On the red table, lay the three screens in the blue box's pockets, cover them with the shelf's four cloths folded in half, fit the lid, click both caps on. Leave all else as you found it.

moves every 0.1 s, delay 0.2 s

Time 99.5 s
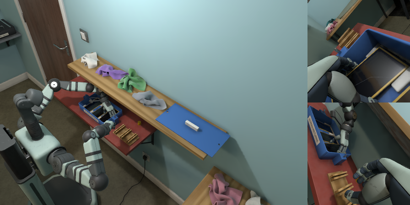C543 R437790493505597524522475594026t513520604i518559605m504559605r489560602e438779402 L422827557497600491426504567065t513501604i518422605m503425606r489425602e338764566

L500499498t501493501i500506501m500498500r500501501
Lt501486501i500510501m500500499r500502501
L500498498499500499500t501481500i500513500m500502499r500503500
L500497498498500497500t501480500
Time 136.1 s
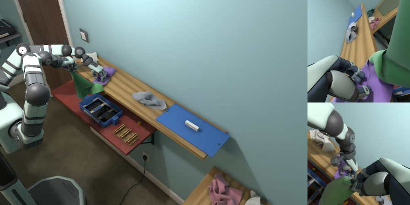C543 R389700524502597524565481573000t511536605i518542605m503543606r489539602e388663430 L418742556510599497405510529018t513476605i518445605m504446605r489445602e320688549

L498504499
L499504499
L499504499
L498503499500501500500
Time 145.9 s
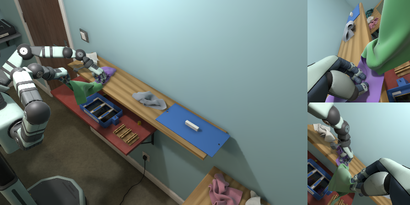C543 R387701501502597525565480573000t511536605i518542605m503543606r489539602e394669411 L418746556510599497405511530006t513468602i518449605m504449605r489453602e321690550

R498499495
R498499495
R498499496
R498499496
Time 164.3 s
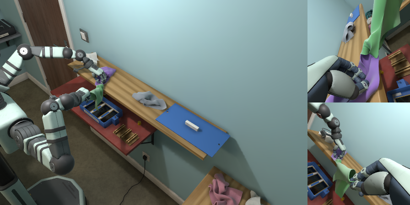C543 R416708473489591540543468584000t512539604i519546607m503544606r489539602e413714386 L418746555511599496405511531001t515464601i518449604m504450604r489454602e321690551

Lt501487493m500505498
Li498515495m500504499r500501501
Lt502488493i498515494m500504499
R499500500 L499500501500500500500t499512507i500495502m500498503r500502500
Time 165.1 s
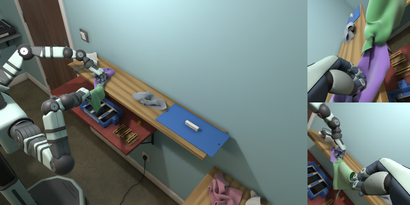C543 R416708474489591540544468584000t512539604i519545606m503543606r489539602e413714386 L419746555511599496406512531000t513462603i517449605m504456604r489458602e321690551

R498499500 Lt499497500m500505500
Lt501492497i500505499m500503499r500498500
Lt502478490i499514496m501508496r500499500
Lt504469482i499519492m501511493
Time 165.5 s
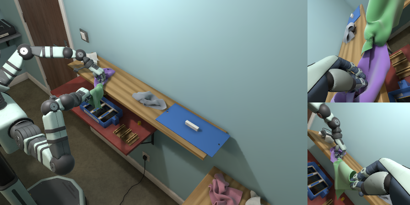C543 R416708473489591540543468584000t512539604i519545606m503543606r489539602e413714386 L419745555512599496406512531000t513461605i518449605m503458606r489461602e321690551

Lt504470483i499519492r500501500
Lt504472483
hold
Lm501509495
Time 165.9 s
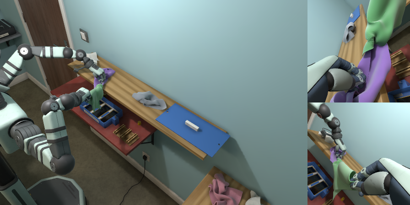C543 R416708473489591540544468584000t512539604i519545606m503543606r489539602e413714386 L419746555511599496406512531000t513454602i517450605m504460604r490461602e321690551

hold
hold
Lm502506497
hold
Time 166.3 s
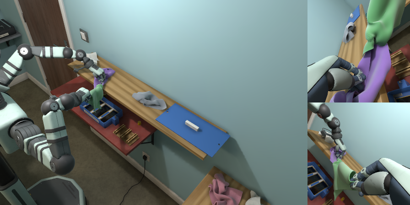C543 R416708473489591540543468584000t512539604i519545606m503543606r489539602e413714386 L419746555511599496406512531000t511452601i517450605m503464602r490461602e321690551

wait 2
Li500520491
hold
Li500520491
hold
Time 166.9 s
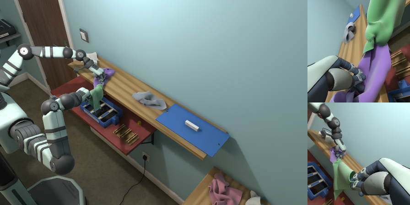C543 R416708473489591540544468584000t512539604i519545606m503543606r489539602e413714386 L419746555511599496406512531000t511451601i517450605m504466601r490461602e321690551

hold
hold
hold
Lt506478486
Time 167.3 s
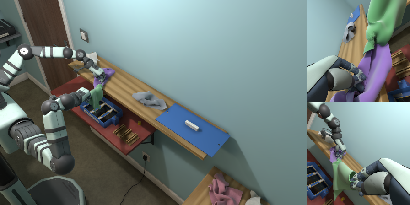C543 R416708474489591540544468584000t512539604i519545606m503543606r489539602e413714386 L419746555511599496406512531000t511451601i517451605m504466601r489461602e321690551

hold
hold
hold
hold
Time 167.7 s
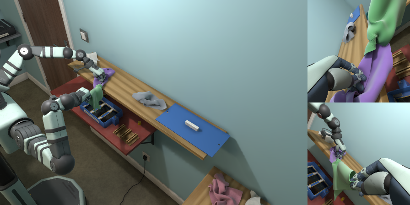C543 R416708473489591540544468584000t512539604i519545606m503543606r489539602e413714386 L419746555511599496406512531000t510448600i517454604m504466602r489461602e321690551

hold
hold
hold
hold
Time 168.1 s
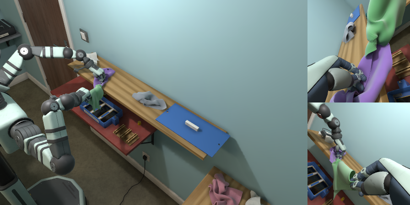C543 R416708473489591540544468584000t512539604i519545606m503543606r489539602e413714386 L419746555511599496406512531000t510447599i517454604m504466602r489461602e321690551

hold
hold
hold
hold
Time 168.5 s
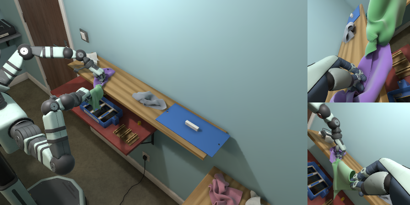C543 R416708473489591540544468584000t512539604i519545606m503543606r489539602e413714386 L419746555511599496406512531000t510447599i517454604m504466602r489461602e321690551

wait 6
L498502500
L498505500
L498507500
L498509500i499515493
L498510500
L498511500
Lt505488491i498511495
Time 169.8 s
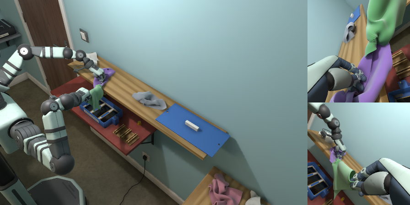C543 R416708473489591540543468584000t512539604i519545606m503543606r489539602e413714386 L419746555512599496406513531000t511447599i518455603m504466601r490461602e321690551

L497511501t505491493r500499501
Lt505491494
hold
hold
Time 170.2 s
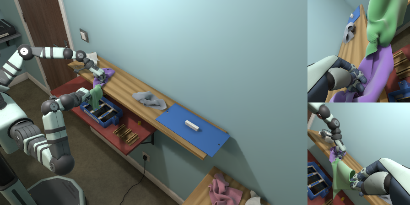C543 R416708473489591540544468584000t512539604i519545606m503543606r489539602e413714386 L419746554512599497406513531000t510439594i516460601m504468600r490463601e321691551

L497512502
R499499500
R500499499
R502499498
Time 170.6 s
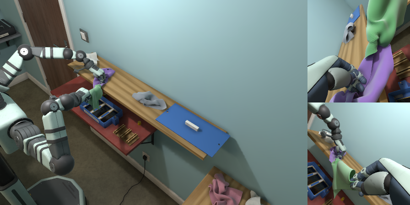C543 R416708473489591540544468584000t512539604i519545606m503543606r489539602e413714386 L419746554512599497406513531000t509440595i516460601m504468600r490463601e321691551

R502499497
R502499497
R502498497
R502498497
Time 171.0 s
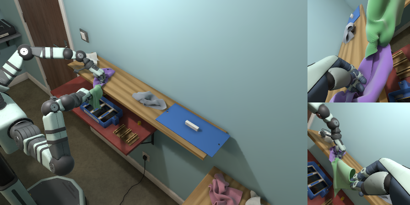C543 R417708472489591540544468584000t512539604i519545606m503543606r489539602e413714385 L419746554513599497406513531000t509440595i516460601m504468600r490463601e321691551

R501499497
R501499497
R502499497
R502499496
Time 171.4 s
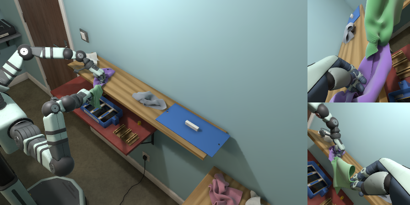C543 R418708471489591540544468584000t512539604i519545606m503543606r489539602e413715385 L419746554513599497406513531000t509440595i516460601m504468600r490463601e321691551

R502499496
R502498497
R502498497 L497512503
R501499497
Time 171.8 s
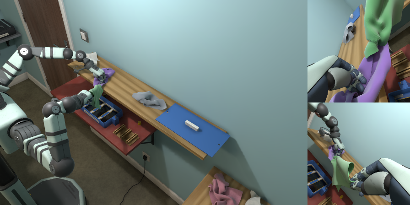C543 R419708469489591540544468584000t512539604i519545606m503543606r489539602e413716385 L419746554513599497406513531000t509440595i516460601m504468600r490463601e321691551

R500499498
hold
hold
R499498500
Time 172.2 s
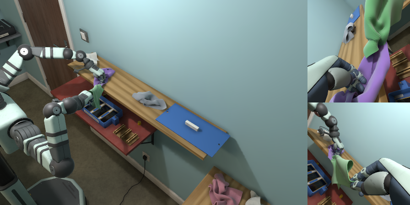C543 R420708468489591540544468584000t512539604i519546606m503543606r489539602e413716384 L419746554513599497406513531000t509440595i516460601m504468600r490463601e321691551

hold
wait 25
L497513502
L498516502
L498517502
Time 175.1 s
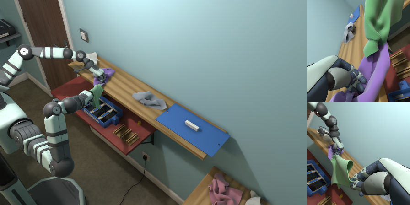C543 R420708468489591540544468584000t512539604i519546606m503543606r489539602e413716384 L420746554513599497406513531000t509440595i516460601m504468600r490463601e321691551

L497518502
L498519503
L498520503m500500501
L497520503
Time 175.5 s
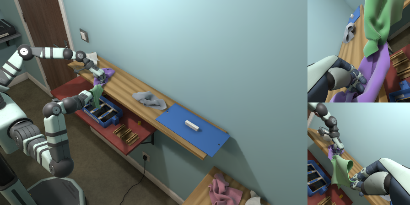C543 R420708468489591540544468584000t512539604i519546606m503543606r489539602e413716384 L420747554513599497406514531000t509440595i516461601m505469599r490464600e322691551

L497521503r499497502
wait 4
R500499500
R501500500500499500500
R501501499501498500500
R501502498501498501500
